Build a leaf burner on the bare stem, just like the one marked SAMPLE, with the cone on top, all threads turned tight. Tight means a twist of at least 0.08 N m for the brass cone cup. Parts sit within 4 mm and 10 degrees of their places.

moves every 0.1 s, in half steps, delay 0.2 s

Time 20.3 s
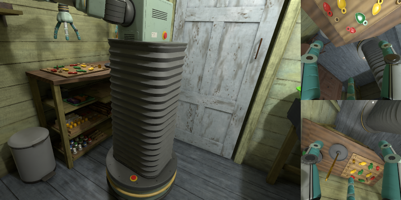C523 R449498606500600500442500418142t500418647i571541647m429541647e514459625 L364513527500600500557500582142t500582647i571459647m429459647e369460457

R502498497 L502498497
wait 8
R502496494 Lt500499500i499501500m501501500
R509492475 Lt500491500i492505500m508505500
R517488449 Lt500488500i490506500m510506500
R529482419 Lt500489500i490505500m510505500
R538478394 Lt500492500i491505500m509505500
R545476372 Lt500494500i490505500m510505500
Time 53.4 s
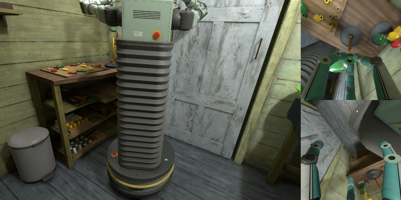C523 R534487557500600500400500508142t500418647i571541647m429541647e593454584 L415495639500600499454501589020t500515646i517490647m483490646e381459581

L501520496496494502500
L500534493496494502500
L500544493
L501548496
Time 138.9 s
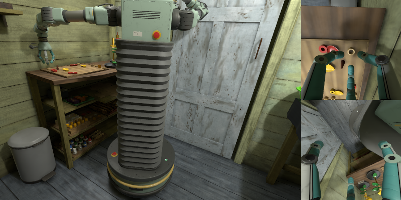C523 R534487557500600500400500508142t500418647i571541647m429541647e594454583 L302562561500600500400500499040t500528647i524486647m475486646e351484512

L502542501
L501538498
L502528497
L502514497
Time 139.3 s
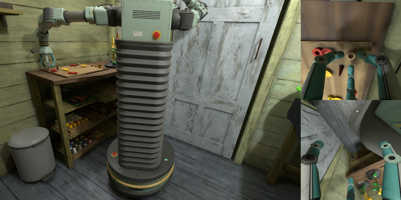C523 R534487557500600500400500508142t500418647i571541647m429541647e594454583 L302570561500600500400500499040t500528647i524486647m475486646e351485516

hold
hold
hold
hold
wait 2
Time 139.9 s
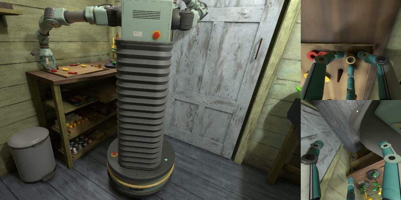C523 R534487557500600500400500508142t500418647i571541647m429541647e594454583 L302573561500600500400500499040t500528647i524486647m475486646e351485519

L504494498
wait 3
Lt500495500i496503500m504502500
hold
Lt500495500i496503500m504502500
Lt500495500i496502500m504502500
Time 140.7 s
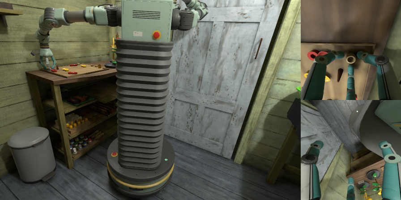C523 R534487557500600500400500508142t500418647i571541647m429541647e594454583 L302573561500600500400500499036t500525647i522487647m477487646e351485518

Lt500495500i496502500m504502500
Lt500495500i496502500m504502500
Lt500495500i496502500m504502500
Lt500499499i498501499m501501499
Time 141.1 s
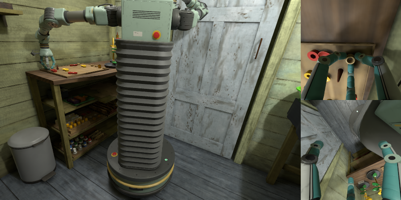C523 R534487557500600500400500508142t500418647i571541647m429541647e594454583 L302573561500600500400500499025t500519647i518490647m481489646e351485518

Lt500496497i494503497m505503497
Lt500493496i490506495m509505495
Lt500491496i489506494m511506495
hold
hold
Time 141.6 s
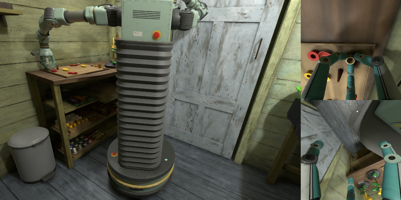C523 R534487557500600500400500508142t500418647i571541647m429541647e594454583 L302573561500600500400500499022t500518646i517490646m482490646e351485518

Li490505495
hold
Lt500494497i492504496m509505496
Lt500495498i494503497m507504497
hold
L504486498
L504466498i493504497e498486492
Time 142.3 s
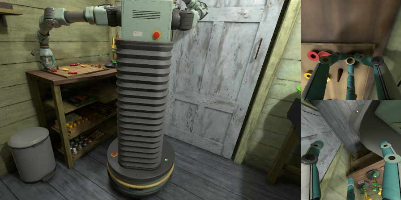C523 R534487557500600500400500508142t500418647i571541647m429541647e594454583 L302573561500600500400500499021t500517646i516491646m483490646e351485518

L509440501e498484477
L516416505
L536402519t500494498i492504497m508505497
L565398540t500493497i490505496m509506496
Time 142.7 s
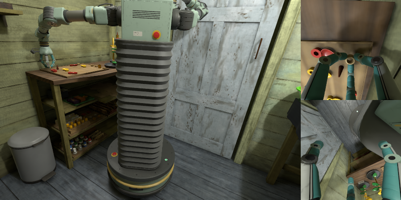C523 R534487557500600500400500508142t500418647i571541647m429541647e594454583 L303568561500600500400500499021t500517646i516491646m483490646e351483516

L590402559t500492497i489505495m510506495
L606408572
L611414575i490505495e499490521
L613416576e499494535
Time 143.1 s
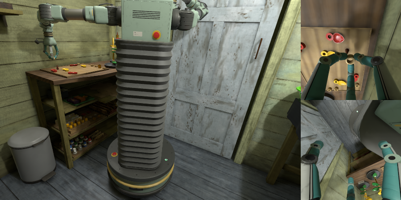C523 R534487557500600500400500508142t500418647i571541647m429541647e594454583 L312551568500600500400500499021t500517646i516491646m483490646e351480509

L614414574e495494547
L614414574
L612416573
L612416573
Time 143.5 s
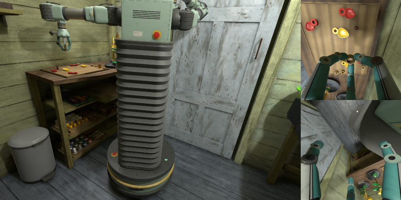C523 R534487557500600500400500508142t500418647i571541647m429541647e594454583 L333535582499600500400499499021t500517646i516491646m483490646e350479513

L614414574
L614414574
L614414574
L612416573e532462612
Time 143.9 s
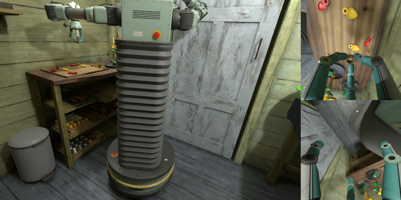C523 R534487557500600500400500508142t500418647i571541647m429541647e594454583 L353520596500600500400500499021t500517646i516491646m483490646e351476527

L614420574
L616424575e548442610
L621438579e558440612
L626450582e566444608
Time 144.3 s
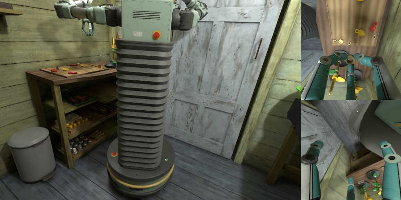C523 R534487557500600500400500508142t500418647i571541647m429541647e593454583 L374505610500600500400500499021t500517646i516491646m483490646e356470546

L624468581
L617480577
L602492567
L586496554
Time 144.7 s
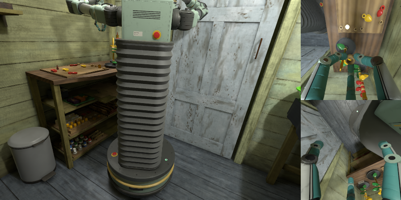C523 R534487557500600500400500508142t500418647i571541647m429541647e593454584 L394496624500600500400500499021t500517646i516491646m483490646e368460566

L560496537
L531496518
hold
hold
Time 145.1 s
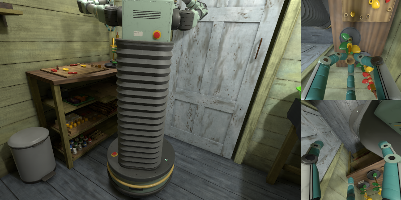C523 R535487558500600500400500508142t500418647i571541647m429541647e593454584 L412495636500600500400500499021t500517646i516491646m483490646e379458579

hold
hold
hold
hold
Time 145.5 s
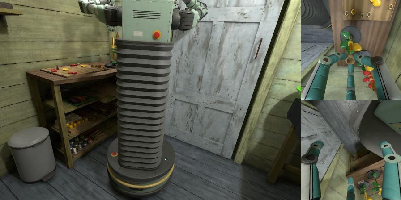C523 R534487557500600500400500508142t500418647i571541647m429541647e593454584 L414495638500600500400500499021t500517646i516491646m483490646e380458580

L502498497
hold
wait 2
L501512496
L499528494
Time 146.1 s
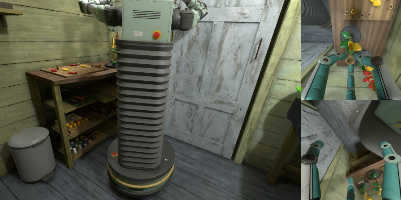C523 R534487557500600500400500508142t500418647i571541647m429541647e593454584 L414495638500600500400500499021t500517646i516491646m483490646e380458580

L499544494
L501548496
L502552497
L502552497
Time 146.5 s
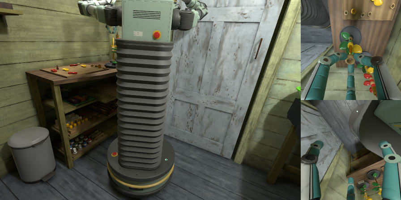C523 R534487557500600500400500508142t500418647i571541647m429541647e593454584 L414500637500600500400500499021t500517646i516491646m483490646e379461580

L502552497
L501550498
L502552497
L501550496
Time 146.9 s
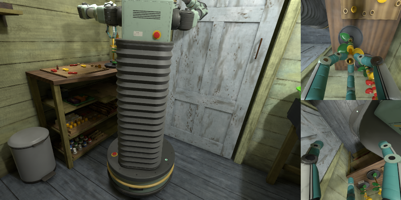C523 R534487557500600500400500508142t500418647i571541647m429541647e593454584 L414510637500600500400500499021t500517646i516491646m483490646e377468579

L501546496
L501538496
L501526496
L499518497
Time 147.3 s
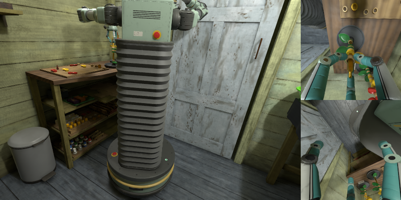C523 R534487557500600500400500508142t500418647i571541647m429541647e593454584 L414521637500600500400500499021t500516646i516491646m482490646e376474579

L499512497
L499510497
L501510496
L501510496
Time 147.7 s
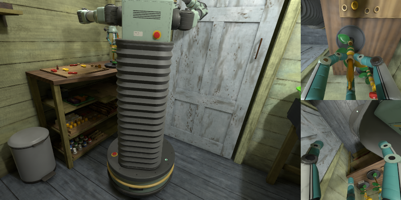C523 R535487557500600500400500508142t500418647i571541647m429541647e593454584 L414524637500600500400500499021t500516646i515491646m482489646e376476579

L499510497
L501510498
hold
hold
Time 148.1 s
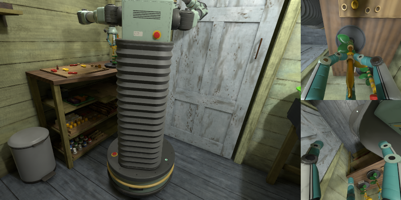C523 R534487557500600500400500508142t500418647i571541647m429541647e593454584 L414527637500600500400500499021t500516646i515491646m482489646e376478578

Lt499494497i490504496m512507495
hold
hold
hold
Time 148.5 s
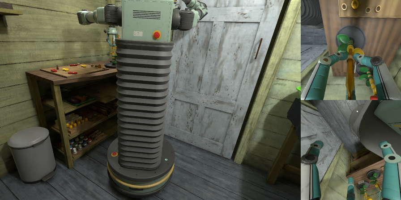C523 R534487557500600500400500508142t500418647i571541647m429541647e593454584 L414528637500600500400500499021t500516646i516490646m482489646e376478578

hold
hold
hold
Lt500496498i494503497m508504496
Lt500499499i498501499m502501499
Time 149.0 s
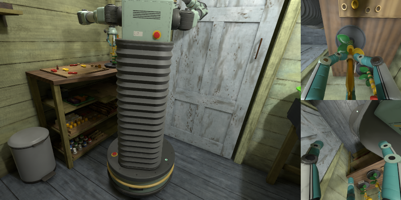C523 R534487557500600500400500508142t500418647i571541647m429541647e593454584 L414528637500600500400500499021t500516646i516490646m482489646e376478579

Lt500501500i501499500m499500500
Lt500502500i502499500m498499500
Lt500504500i503498500m497499500
Lt500507500i504497500m495498500
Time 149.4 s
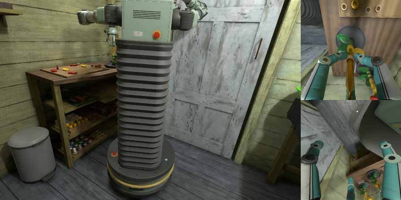C523 R534487557500600500400500508142t500418647i571541647m429541647e593454584 L414528637500600500400500499024t500518646i517490646m481489646e376478579

Lt500511500i508495500m492495500
Lt500509500i507496500m494497500
Lt500506500i506497500
hold
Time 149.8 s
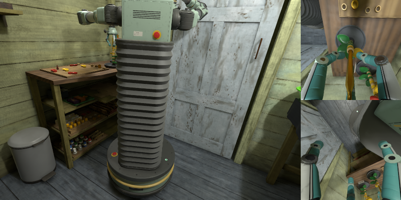C523 R534487557500600500400500508142t500418647i571541647m429541647e593454584 L414528637500600500400500499038t500527646i523486646m475486646e376478579

L502488497
L502464497
L502436497
L502412497
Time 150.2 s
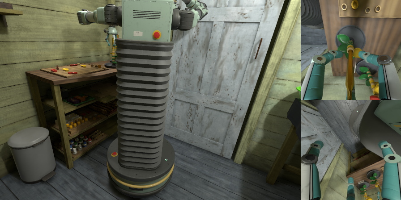C523 R534487557500600500400500508142t500418647i571541647m429541647e593454584 L414527637500600500400500499045t500530646i527484646m473485646e376478579

L501400496
L497396491
L487404480
L465420455
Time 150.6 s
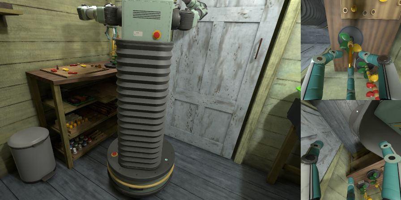C523 R534487557500600500400500508142t500418647i571541647m429541647e593454584 L414511637500600500400500499046t500531646i527484646m473485646e376470579

L439444429
L415474406500498500500
L404504394500494500500
L402532391498492499500
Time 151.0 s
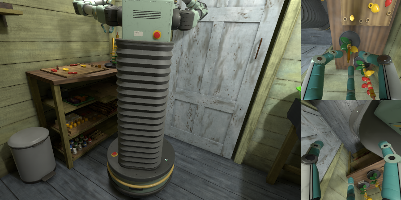C523 R535487558500600500400500508142t500418647i571541647m429541647e593454584 L406498628500600500400500499046t500530646i527484646m473485646e372462573

L405552393497492501500
L411568399497492501500
L415580404499490502500
L419588409500490500500
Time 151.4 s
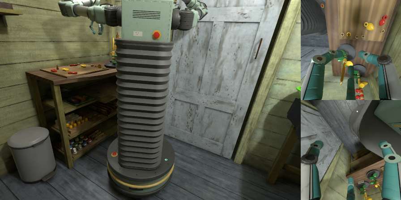C523 R534487557500600500400500508142t500418647i571541647m429541647e593454584 L389503611500600500400501495046t500530646i527484646m473485646e359467552

L420592410500490500500
L422594411500490500500
L422596411499490502500
L422596411499490502500e501526396
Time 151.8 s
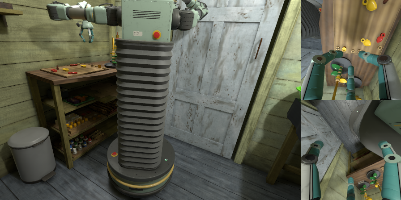C523 R534487557500600500400500508142t500418647i571541647m429541647e593454584 L373520594500600500401500489046t500530646i527484646m473485646e351476529

L422596411500490500500e506528403
L421596413502492501500e510524408
L423594414502492501500e513522418
L429586418e514522431
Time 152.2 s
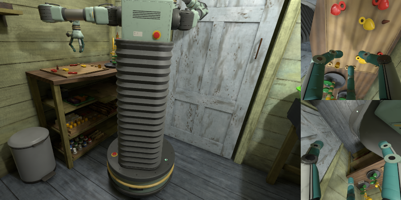C523 R534487557500600500400500508142t500418647i571541647m429541647e594454583 L358538578500600499402500483046t500530646i527484646m473485646e351481508

L437576428500494500500
L447564439
L459548454
L479526474
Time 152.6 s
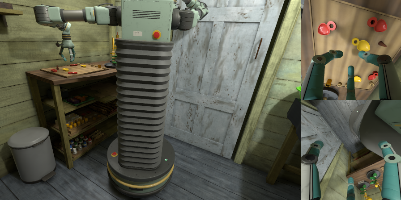C523 R534487557500600500400500508142t500418647i571541647m429541647e594454583 L343557562501600500402500478046t500531646i527484646m473485646e353485494

L493508488
hold
hold
L503512499500496500500
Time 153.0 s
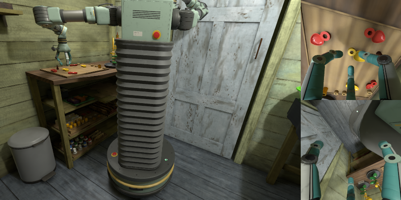C523 R534487557500600500400500508142t500418647i571541647m429541647e594454583 L339562558500600500403500478046t500531646i527484646m473485646e354486491

L503528499500494500500
L503540499502494501500
L501542498502496501500
L502538497e500516507
L502528497500498500500e500516507
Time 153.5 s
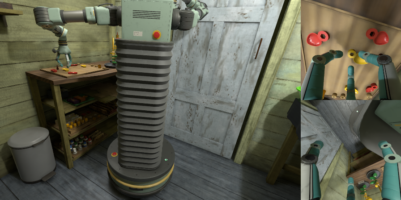C523 R534487557500600500400500508142t500418647i571541647m429541647e594454583 L339567558500600500403500475046t500531646i527484646m473485646e354487492

L501516498
hold
hold
hold
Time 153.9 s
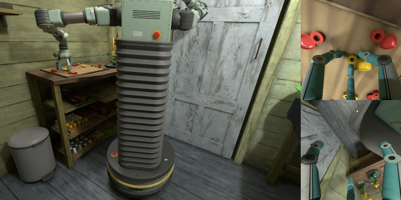C523 R534487557500600500400500508142t500418647i571541647m429541647e594454583 L339573558500600500404500474046t500531646i527484646m473485646e354490493

Lt500497500i497502500m503502500
Lt500496500i496502500m504502500
Li496502500m504502500
Lt500496500i496502500m504502500
Lt500496500i496503500m504502500
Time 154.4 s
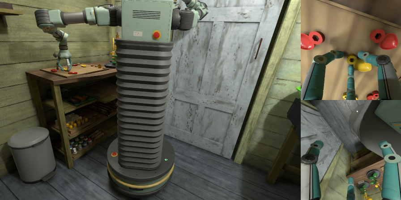C523 R534487557500600500400500508142t500418647i571541647m429541647e594454583 L339573558500600500404500474040t500528646i524486646m476486646e354490493

Lm504502500
Lt500496500i496503500m504502500
Lt500496500i496502500m504502500
Li496502500m504503500
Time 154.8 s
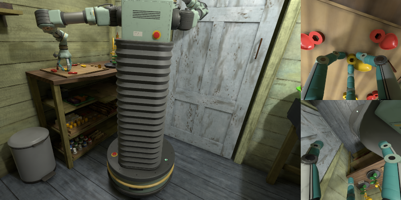C523 R534487557500600500400500508142t500418647i571541647m429541647e594454583 L339573558500600500404500474031t500523646i520488646m480488646e354490493

Lt500501500i496502500m504503500
Li496502500m500501500
Li496502500
Li496502500
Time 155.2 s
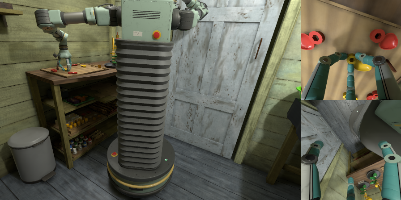C523 R534487557500600500400500508142t500418647i571541647m429541647e594454583 L339573558500600500404500474024t500522646i516491646m483490647e354490493

Li499501499m502501499
Lt500496499i495503497m507504497
Lt500494498i493504496m510505496
hold
Lm508504497
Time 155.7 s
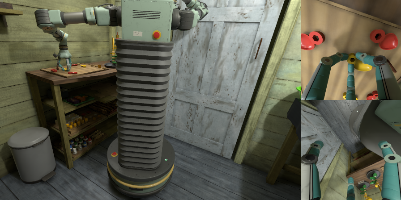C523 R534487557500600500400500508142t500418647i571541647m429541647e594454583 L339573558500600500404500474022t500522646i513492646m483491646e354490493

Lm507504497
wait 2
L502476497
L504454498
L508428503
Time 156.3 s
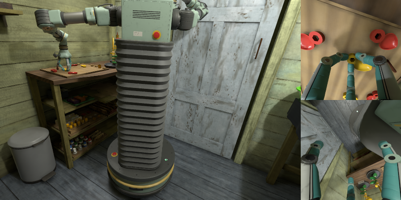C523 R534487557500600500400500508142t500418647i571541647m429541647e594454583 L339573558500600500404500474021t500522646i513493646m484491646e354490493

L514410512500498500500
L533398534500494500500e494476513
L555394555500488500500t500494497i492504496m508505496e488478540
L572394573500480500500t500493497i491505495m509506495e485484559
